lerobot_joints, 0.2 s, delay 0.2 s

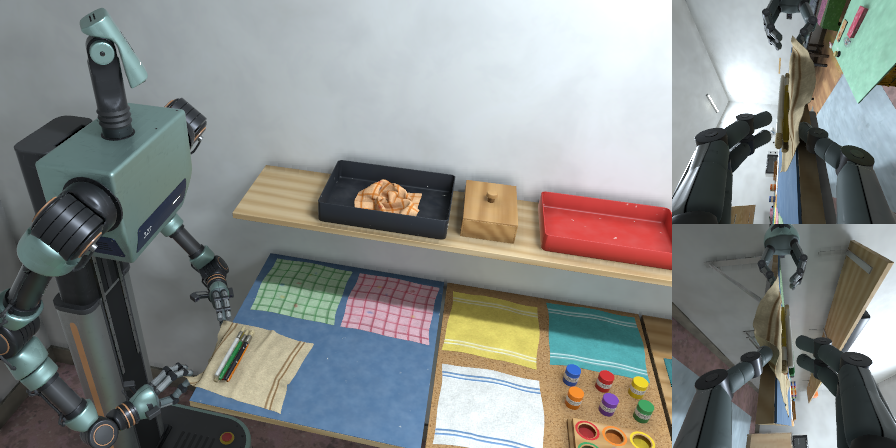R joints -40 8 76 122 -74 -145, 168 -95 791, 50 87 -2, 3 0 100, 26, tips 0 -21 146, 12 21 146, -12 22 146. L joints -38 11 76 124 -74 -143, 186 116 794, 50 -86 -2, -4 0 -100, 26, tips 0 22 145, 12 -21 146, -12 -22 146. Torso joints 781. Base. Camera 759 -1010 1975, -19 80 -56, 97 24 2
{"right_j1.pos": -39.8, "right_j2.pos": 8.1, "right_j3.pos": 75.7, "right_j4.pos": 122.0, "right_j5.pos": -73.9, "right_j6.pos": -145.0, "right_grip.pos": 20, "right_thumb_x.pos": 0.0, "right_thumb_y.pos": -21.5, "right_thumb_z.pos": 145.6, "right_index_x.pos": 11.5, "right_index_y.pos": 20.8, "right_index_z.pos": 146.3, "right_middle_x.pos": -11.5, "right_middle_y.pos": 21.6, "right_middle_z.pos": 146.2, "left_j1.pos": -38.4, "left_j2.pos": 10.9, "left_j3.pos": 76.0, "left_j4.pos": 124.4, "left_j5.pos": -73.5, "left_j6.pos": -143.0, "left_grip.pos": 21, "left_thumb_x.pos": 0.0, "left_thumb_y.pos": 22.2, "left_thumb_z.pos": 145.4, "left_index_x.pos": 11.5, "left_index_y.pos": -21.1, "left_index_z.pos": 146.2, "left_middle_x.pos": -11.5, "left_middle_y.pos": -21.6, "left_middle_z.pos": 146.2, "t1.pos": 781.2, "forward.pos": 0.0, "left.pos": 0.0, "turn_left.pos": 0.0}

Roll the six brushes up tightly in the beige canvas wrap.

{"right_j1.pos": -38.8, "right_j2.pos": 8.0, "right_j3.pos": 74.0, "right_j4.pos": 122.0, "right_j5.pos": -74.4, "right_j6.pos": -145.7, "right_grip.pos": 9, "right_thumb_x.pos": 0.0, "right_thumb_y.pos": -13.1, "right_thumb_z.pos": 145.6, "right_index_x.pos": 11.5, "right_index_y.pos": 14.2, "right_index_z.pos": 146.3, "right_middle_x.pos": -11.5, "right_middle_y.pos": 14.3, "right_middle_z.pos": 146.2, "left_j1.pos": -37.7, "left_j2.pos": 10.8, "left_j3.pos": 74.9, "left_j4.pos": 124.4, "left_j5.pos": -73.8, "left_j6.pos": -143.3, "left_grip.pos": 13, "left_thumb_x.pos": 0.0, "left_thumb_y.pos": 17.6, "left_thumb_z.pos": 145.4, "left_index_x.pos": 11.5, "left_index_y.pos": -16.6, "left_index_z.pos": 145.7, "left_middle_x.pos": -11.5, "left_middle_y.pos": -17.1, "left_middle_z.pos": 145.7, "t1.pos": 781.2, "forward.pos": 0.0, "left.pos": 0.0, "turn_left.pos": 0.0}
